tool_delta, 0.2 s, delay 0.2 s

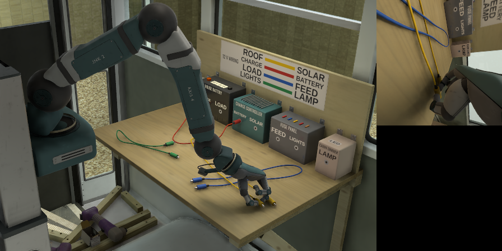R 216 793 1120, 34 80 -49, 82 0 57, 3, tips 18 32 108, 19 56 109, 7 44 66. Base. Camera 806, 0 44 90, 100 -1 0

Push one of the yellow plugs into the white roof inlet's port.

R495502484499500499498t500507495i501490494m500501497 B500500500
